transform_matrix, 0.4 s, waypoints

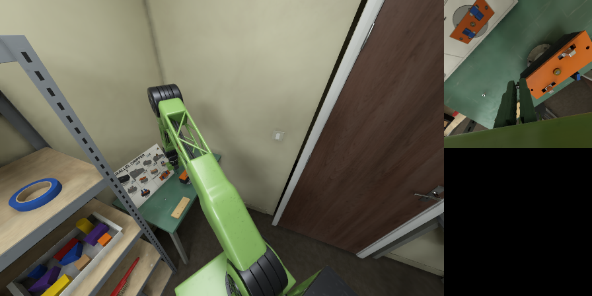R 878 11 118, 1 0 -100, 9 -100 0, 8. Base. Camera 12 148 1002, 66 -43 -61, -54 -84 0
matrix: 0.996 0.087 0.005 0.878 0.087 -0.996 0.000 0.011 0.005 0.001 -1.000 0.118; gripper: 0.008
base: 0.000 0.000 0.000

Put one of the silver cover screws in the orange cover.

matrix: 0.996 0.086 0.000 0.842 0.086 -0.996 -0.001 -0.015 0.000 0.001 -1.000 0.108; gripper: 0.000
